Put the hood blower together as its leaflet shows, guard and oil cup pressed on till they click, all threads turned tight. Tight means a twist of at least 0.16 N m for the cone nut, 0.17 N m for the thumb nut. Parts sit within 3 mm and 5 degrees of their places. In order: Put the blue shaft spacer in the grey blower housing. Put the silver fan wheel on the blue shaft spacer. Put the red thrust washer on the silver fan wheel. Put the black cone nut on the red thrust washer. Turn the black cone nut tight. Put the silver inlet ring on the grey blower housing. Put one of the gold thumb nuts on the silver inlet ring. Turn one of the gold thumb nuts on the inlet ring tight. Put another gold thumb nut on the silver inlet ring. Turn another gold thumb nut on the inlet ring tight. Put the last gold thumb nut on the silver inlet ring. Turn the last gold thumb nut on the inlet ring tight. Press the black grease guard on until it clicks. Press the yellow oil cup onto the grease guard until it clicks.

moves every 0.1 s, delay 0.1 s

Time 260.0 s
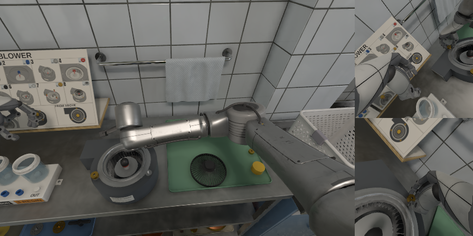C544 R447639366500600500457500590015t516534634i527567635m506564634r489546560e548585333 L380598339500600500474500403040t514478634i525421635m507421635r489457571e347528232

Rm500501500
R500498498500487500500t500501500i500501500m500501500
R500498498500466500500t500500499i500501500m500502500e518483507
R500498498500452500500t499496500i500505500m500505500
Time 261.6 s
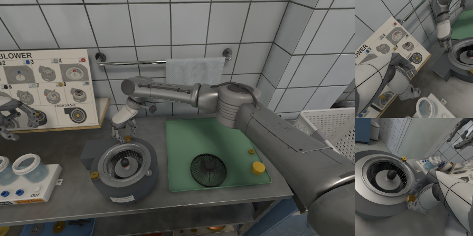C544 R446639365499600499414499449020t515532635i526569636m507567636r489544571e539572336 L380598339500600500474500403040t514478634i525421635m507421635r489457571e347528232

Rt502517495i499490497m500493496r500500497
R501499499501504499500t502520494i499490497m500491496
R501499499501521499500t502523492i498488497m500490496r500500497
R502499499501536500500t502524492m499489496r500500497
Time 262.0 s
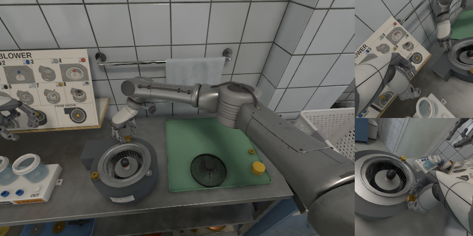C544 R446639366501600500411501455016t516534635i527566635m507566635r489544569e540572336 L380598339500600500474500403040t514478634i525421635m507421635r489457571e347528231

R502499499500541501500t503526491i497488496r500500497
R502499499500541501500t503530488i496486495m499486494r500500497e523500502
R501500499500542501500t504532487i496485494m499484492r500501497e519527495
R501499499501541501500t503530488m500485493r500501497
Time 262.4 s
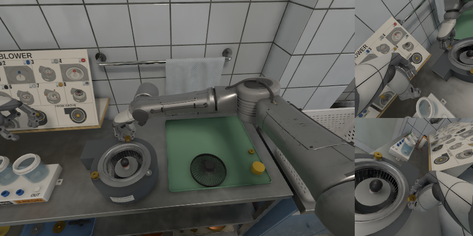C544 R446639366501600499400501507015t516535635i526566636m506567636r489544565e552569338 L380598339500600500474500403040t514478634i525421635m507421635r489457571e346528232

R501498500501529501500t503530488r500501497
R501499501501512501500t503531488i497486495m500484493
Rt503531487i497487495m499483492r500501498
Rt503531487i497489496
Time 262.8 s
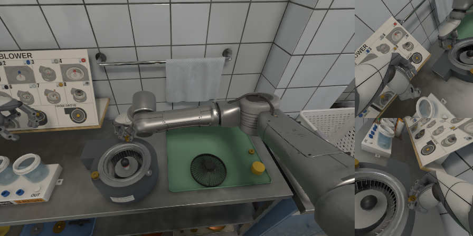C544 R446639365500600499411500545015t516534635i526564635m507568636r489545562e556579336 L380598339500600500474500403040t514478634i525421635m507421635r489457571e347528232

Rt502525491i498491497m499486494
Rt501510497i499497499m500494498
Rt500499500i501500500m500501500r500499501
Ri500501500
Rm500501500
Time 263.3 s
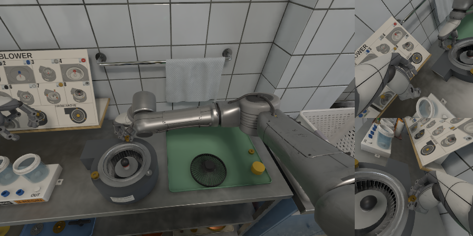C544 R446639365500600499411500546017t516533635i527564635m507568636r489545561e556579336 L380598339500600500474500403040t514478634i525421635m507421635r489457571e347528232

Rt500501500i499501500m500501500
Rt500499500i499502500m500502500
Rt499495499i499506499m500505499r500500502
R502499500500499500500t499494499i499507499r500499506
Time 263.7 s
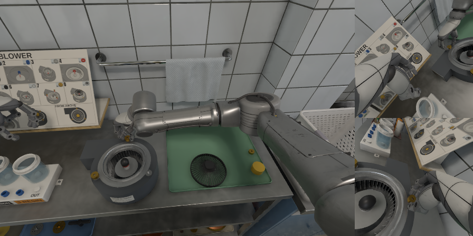C544 R446639366500600499411500546023t515530635i526568636m507571636r489545561e556579335 L380598339500600500474500403040t514478634i525421635m507421635r489457571e347528232

R501499499t500497500r500499506
Ri500502501r500499506
Rt500501500r500500504
Rm500499500r500500503
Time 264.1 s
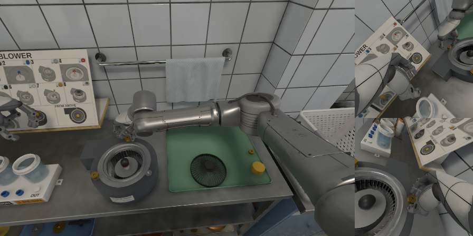C544 R446639366500600499411500545032t515526635i526574635m507574635r489543568e556579335 L380598339500600500474500403040t514478634i525421635m507421635r489457571e347528232

hold
Rt500501500
hold
R501499499500499500500
R501499499500491500500
R501499499500475500500e496484504
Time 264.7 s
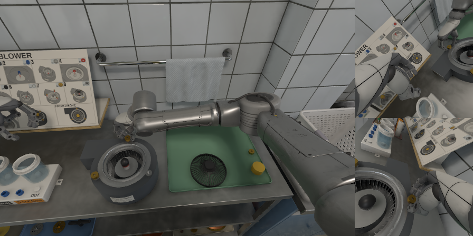C544 R446639366500600499410500545029t515528634i526574636m507574635r489543571e556579335 L380598339500600500474500403040t514478634i525421635m507421635r489457571e347528232

R502498499500463500500
R501498500500459500500
R500497500500458500500t501504500i500496500m499497501
R500498498500458500500t501505500i500494500m499496501
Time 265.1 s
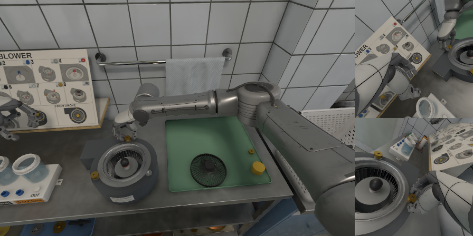C544 R446639366501600500400501498029t515528634i526574636m507573635r489543571e552571337 L380598339500600500474500403040t514478634i525421635m507421635r489457571e346528232

R500499497499465501500t501505500i500494500m500495500
R500499497499481501500t501505500i500498500m500494500
Rt500500499m500494500
Rm500494500
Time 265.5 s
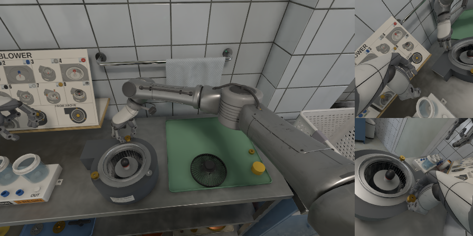C544 R446639365499600500412499452020t515532635i526569636m507568636r489543571e541573335 L380598339500600500474500403040t514478634i525421635m507421635r489457571e347528232

Rt501505499i499496499m500498499
Rt501512498i499493498m500496497r500500498
Rt501513497m500496497r500500497
Rt501513496i499494498m500495497r500500497
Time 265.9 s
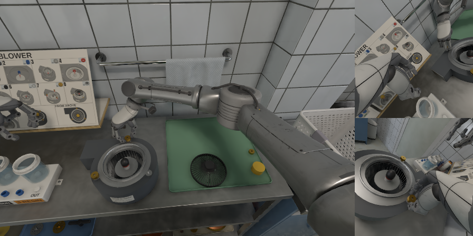C544 R446639365500600500412500452018t516532634i526567636m507566636r489543570e540573335 L380598339500600500474500403040t514478634i525421635m507421635r489457571e347528232

R501499498500502500500t501516496i499493498m500493497r500500497
R501499499500516499500t502523492i498489496m499489495r500500497
R502499500500533499500t503527490i498487495m499487494r500500497
R502499499501540500500t503530488i497485495m499486494r500501497
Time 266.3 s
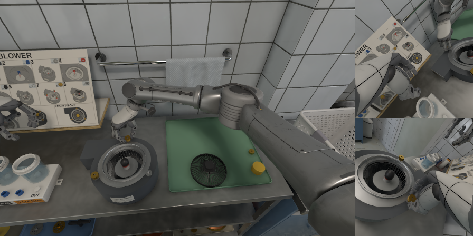C544 R446639365501600500408501461016t516534634i526567635m507566635r489544566e543573336 L380598339500600500474500403040t514478634i525421635m507421635r489457571e347528231

R502499498500541501500t504535485i496482493m499484492r500501497e526503501
R502499496500541501500t504534485i496481493m499486493r500501497e519518497
R501499496501541501500t504534485m500488494e510527494
R501498498501529502500t503533485m500486493r500501498e505523494
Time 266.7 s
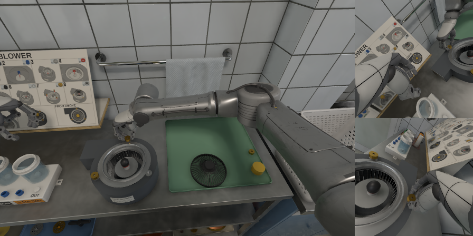C544 R447639366502600499401502513015t516535634i526568635m506564634r489544563e554574336 L380598338500600500474500403040t514478634i525421635m507421635r489457571e347528231

R500498499501513502500t503533485m500484492
Rt503534485r499502499
Rt503534485
Rt503529488i496484494m500488494r500501500
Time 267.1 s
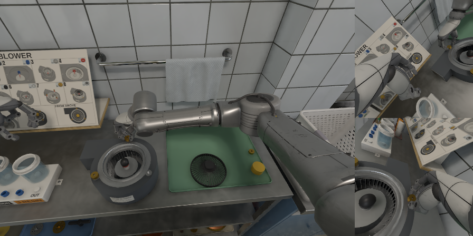C544 R446639365500600499411500545015t516535634i527567635m505564634r489546560e556580335 L380598339500600500474500403040t514478634i525421635m507421635r489457571e346528232

R500498498500500500500t501513496i499493498m500496498r501499500
R500498498500499500500t500499500i501500500m500501501
Ri501500500m500502500r500499500
R501498498500498500500i500501500
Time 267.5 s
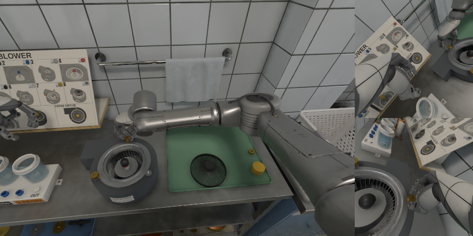C544 R446639366500600499410500544018t516532634i527568636m505565635r490546560e556579335 L380598339500600500474500403040t514478634i525421635m507421635r489457571e347528231

R501498498500484500500t500500499m500502500
R501498499500468499500t500499500i499502500m500503500
R501498500500460500500t499494499i499506499m501506500r500499502
R500498500500458500500t499495500m501508500r500499506
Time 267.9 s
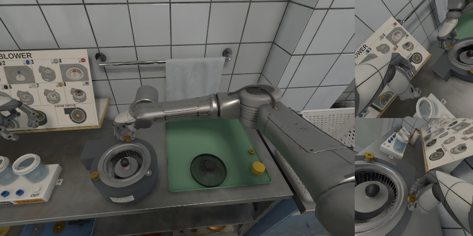C544 R446639366501600500401501513021t515531634i527570636m505568634r489546560e555574337 L380598339500600500474500403040t514478634i525421635m507421635r489457571e347528232

R500498499500458500500t500502501i499496500m502500501r500498511
R500498498499455500500t501504501i499496501
R501499498499456501500t501505500
R501499497499472501500t501506500m500495500r500500501
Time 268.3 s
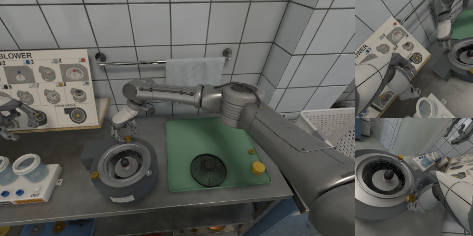C544 R446639366500600500413500451023t515531635i526570636m507570635r489543571e542572336 L380598339500600500474500403040t514478634i525421635m507421635r489457571e347528232

R501499497499489499500m500495500
Rt500501500m500495500
Rt501505498i500496499m500498499
Rt501512496i500493498m500495497r500500497
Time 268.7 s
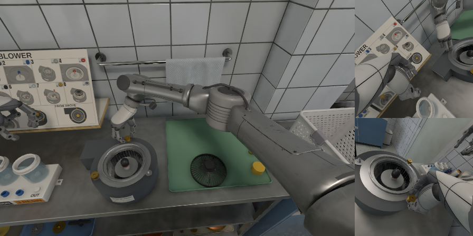C544 R446639365500600499423500436020t515532635i525570636m507567636r489543571e533573334 L380598339500600500474500403040t514478634i525421635m507421635r489457571e347528232

Rt502519494i499490497m500493496
R502499498500505500500t502523493i499490497m499490496r500500497
R502499499501521500500t503529489i498487496m499488495r500500497
R502499499501536500500t503530488i498487495m499487494r500500497e540497509
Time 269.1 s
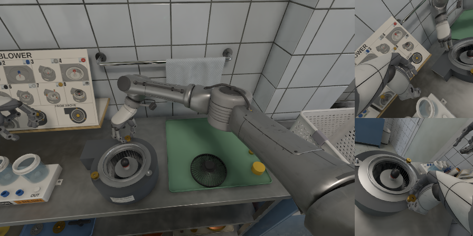C544 R446639365501600500418500442016t516533634i526567635m506565635r489543568e534573334 L380598338500600500474500403040t514478634i525421635m507421635r489457571e347528231

R502499499500542501500t503530488i497486495r500500497
R502499499500543501500t503529488m500487494r500501497
R501499499500542501500t503529489r500501497e526502501
R501499500501539501500t503529489m499484493r500501497e518519497
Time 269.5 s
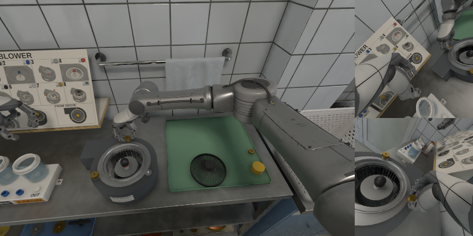C544 R446639366502600499400502492016t516534634i527566635m507568635r489544565e550569338 L380598339500600500474500403040t514478634i525421635m507421635r489457571e346528232

R501499502501527501500t503528488i497490496m499482492r500501497
R501499503501512502500t503529489i497491497
Rt503529488r500501499
Rt503529488r500502499
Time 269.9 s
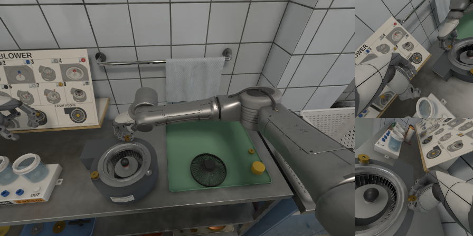C544 R446639365500600499405500530015t516534634i526564635m507568635r489545561e555575337 L380598339500600500474500403040t514478634i525421635m507421635r489457571e347528232

R501499501500502500500t503529488i498489496
R502499501500515499500t503529489
R502499501501532499500t503529488
R502499501501541500500t503529488
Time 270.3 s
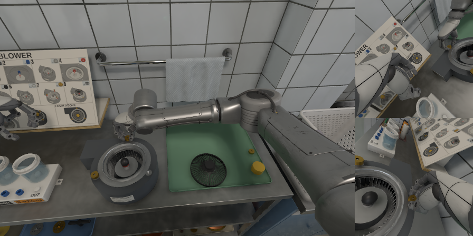C544 R446639365501600499410501544016t516534634i527565635m508568635r489547560e556577336 L380598339500600500474500403040t514478634i525421635m507421635r489457571e347528232

R502499502501543500500t503529488
R503499503501530500500t503528489i497492497m498481491
R504499504501513499500t503528489i498494498
Rt503527489i498496498m497479490
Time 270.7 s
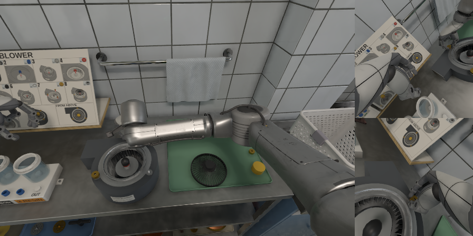C544 R446639365499600499442500581012t516536633i525560633m508570636r489547560e551587333 L380598339500600500474500403040t514478634i525421635m507421635r489457571e347528232

Rt503527489
Rt502523492i499497499m498482492
Rt501510497i500499499m500492497
Rt500499500i501500500m502500500
Rm501500500
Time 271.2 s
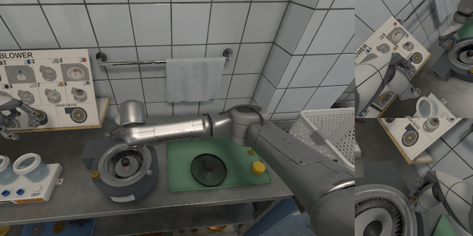C544 R446639365500600499442501582013t516536634i526561634m507570636r489547560e550587333 L380598339500600500474500403040t514478634i525421635m507421635r489457571e347528233

R506500504501500500500t500499500i499500500m501500500
Ri499500500m500500499
Rt500500499i499500499m500502499
Rt499496499i499505499m500506499r500499502
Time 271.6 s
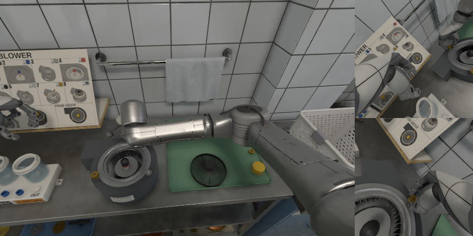C544 R446639365499600500442500582019t516532634i527565635m508571636r489547560e551587333 L380598339500600500474500403040t514478634i525421635m507421635r489457571e347528232

R503499501500500499500t499495500i499507500m499504500r500497506
Ri499508500m499501500r500497507
Ri499506501r500498507
R501499498i500502501r500499505e496515493
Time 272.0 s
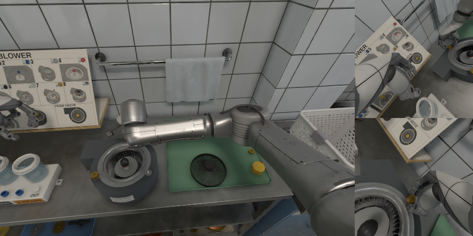C544 R447639366500600499442500582030t515528634i526572635m507575635r489544565e551587333 L380598339500600500474500403040t514478634i525421635m507421635r489457571e347528232

R500499498t500501500m500499500r500500504e493535483
Re488545476
Ri500499500r500500501e484546472
Re480543469
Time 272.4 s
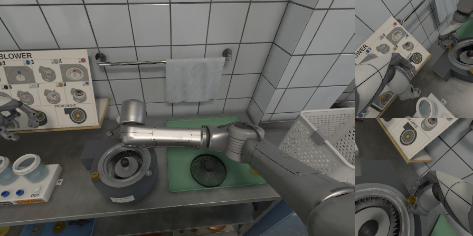C544 R446639365500600499442501582030t515528634i526574636m507574635r489544571e548599327 L380598339500600500474500403040t514478634i525421635m507421635r489457571e347528232

Re476539467
Re472535466
R502500499e476525473
Re487511486
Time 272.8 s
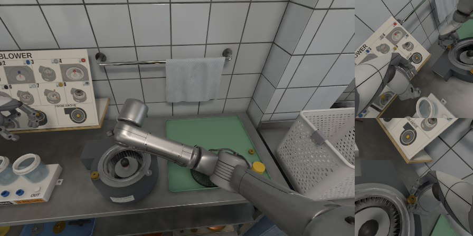C544 R446639366500600499442501582029t515528634i526574635m507574635r489543571e539617313 L380598339500600500474500403040t514478634i525421635m507421635r489457571e347528232

Rt500499500
hold
hold
R501492499t500498500i500501500m500501500e502492508
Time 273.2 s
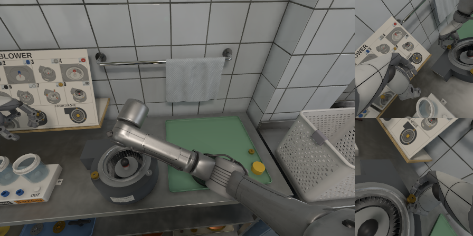C544 R447639366500600499442501582029t515528634i526574635m507574635r489543571e536620309 L380598339500600500474500403040t514478634i525421635m507421635r489457571e347528232

R504485499e509485516
R515484499e522484520
R528488499e536485521
R541495499e545490515
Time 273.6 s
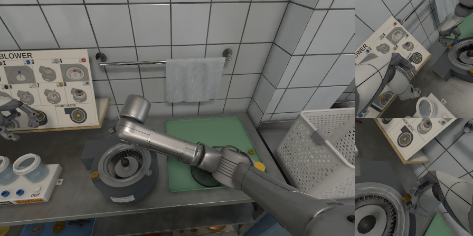C544 R451634365500600500442500582032t515527634i526575635m507575635r489543571e542615315 L380598339500600500474500403040t514478634i525421635m507421635r489457571e347528232

R549502499e543505499
R551506499499501500500
R551507498
R551507499499501500500
